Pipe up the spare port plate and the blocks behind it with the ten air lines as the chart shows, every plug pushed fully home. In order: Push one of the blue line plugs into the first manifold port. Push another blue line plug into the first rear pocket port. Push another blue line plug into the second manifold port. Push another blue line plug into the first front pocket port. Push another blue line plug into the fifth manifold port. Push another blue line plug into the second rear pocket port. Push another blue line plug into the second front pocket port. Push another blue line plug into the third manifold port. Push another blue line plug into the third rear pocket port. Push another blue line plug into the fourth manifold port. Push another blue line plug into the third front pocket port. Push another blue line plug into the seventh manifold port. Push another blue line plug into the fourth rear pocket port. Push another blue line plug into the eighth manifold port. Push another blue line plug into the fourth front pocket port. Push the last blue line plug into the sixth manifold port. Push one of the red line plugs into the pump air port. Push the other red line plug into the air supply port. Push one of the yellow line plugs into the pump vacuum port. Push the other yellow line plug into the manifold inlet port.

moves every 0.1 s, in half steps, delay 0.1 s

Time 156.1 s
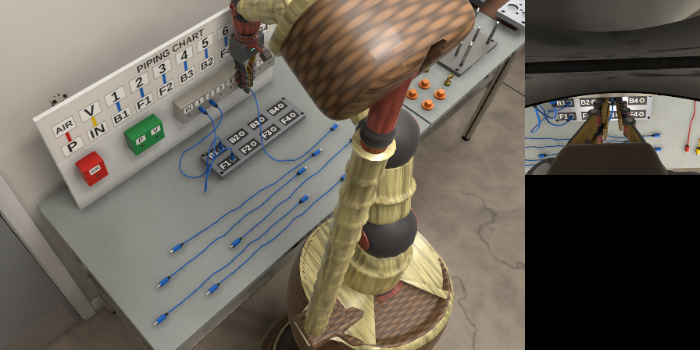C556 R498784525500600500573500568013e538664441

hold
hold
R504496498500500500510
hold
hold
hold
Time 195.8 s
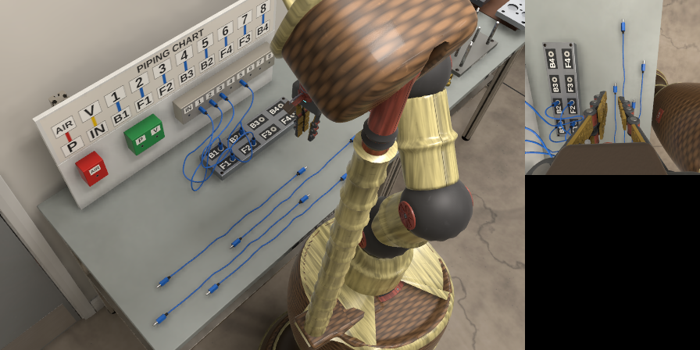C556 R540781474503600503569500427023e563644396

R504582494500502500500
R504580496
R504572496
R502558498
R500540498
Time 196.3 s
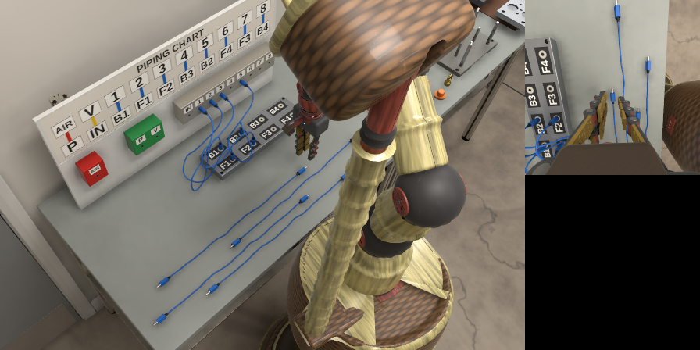C556 R541804473503600502566499424023e558653410

R502524498
R502508498
hold
hold
hold
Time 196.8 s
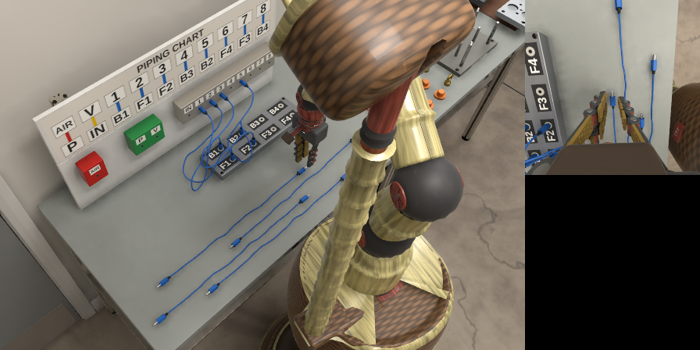C556 R541809473503600503566500425023e558655412

R493506491500498500500
R483516485
R478528476500498500500
R476532476500496500500
R483532483
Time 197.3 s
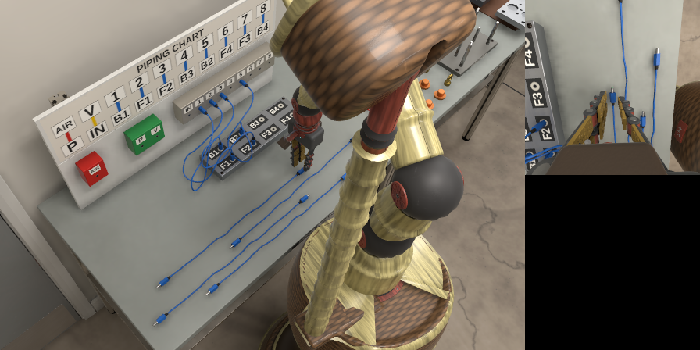C556 R538813470504600503567499426023e554657414

R495528494
R502520500
R504514498
hold
hold
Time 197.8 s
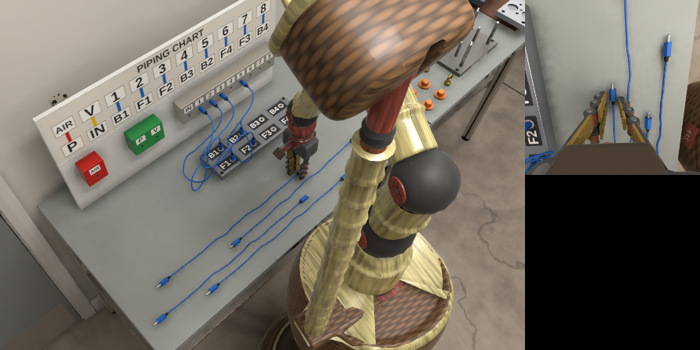C556 R536819469504600503568500426023e553660417

hold
R502504498500500500478
hold
hold
hold
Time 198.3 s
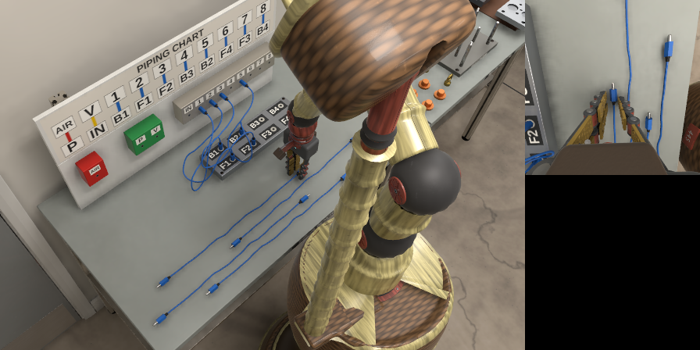C556 R536819469503600503568500427021e553660417

R504502494
hold
hold
hold
hold
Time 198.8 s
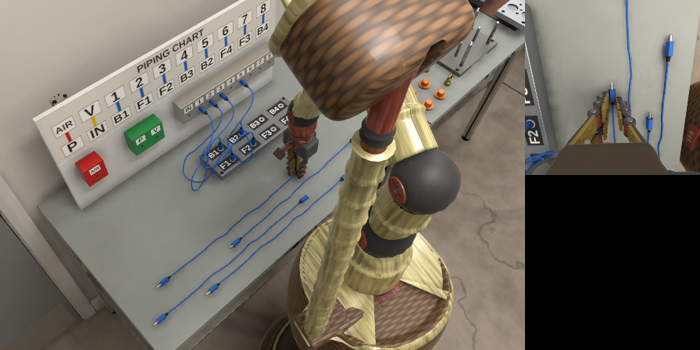C556 R536820469503600503568501426013e553660417

hold
R504494494
R504484496
R500468502496504500500
R498456506490508501500
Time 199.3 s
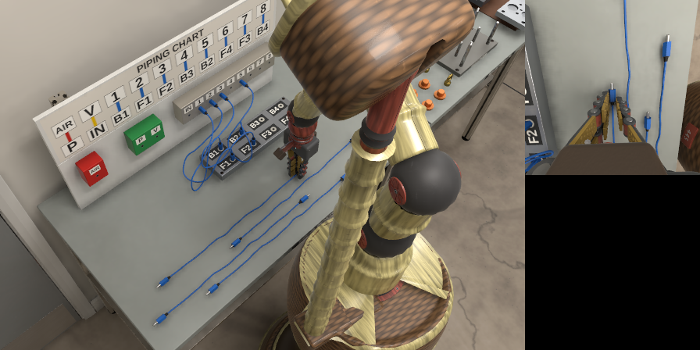C556 R536818469503600503568500426013e554659416

R497452516481514506500
R498452526471520510500
R495456538460526517500
R492460546454532524500
R492462547455534532500
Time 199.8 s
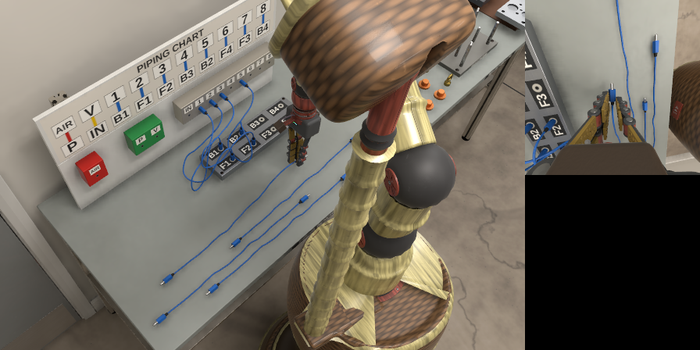C556 R534806475492597479554486417013e557659427

R494462548459534539500
R492464546464534545500
R490468545470536550500
R490476549477538554500
R490484551485538557500
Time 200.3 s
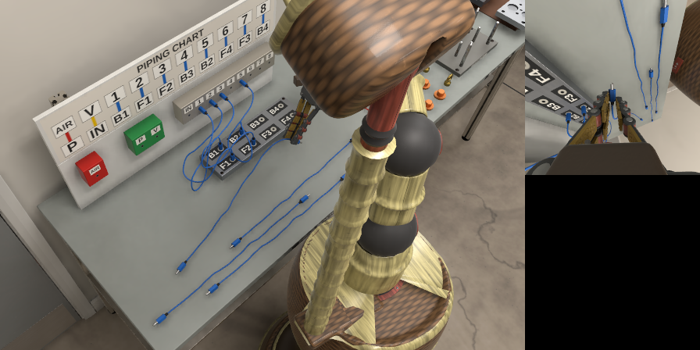C556 R532798488448575459535475410013e570670446

R488496553493540558500
R488504553499542556500
R490508551505544555500
R490508551512544553500
R490510549518546550500
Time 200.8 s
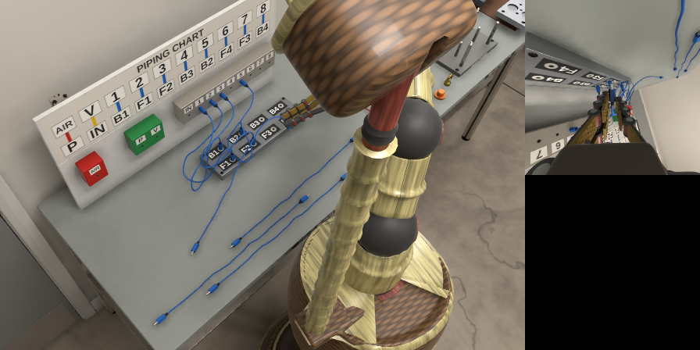C556 R529798503408537484512485402013e583688456

R488510547520546544500
R483512539519540536500
R473512532516530525500
R462514523509520515500
R452516516505512506500
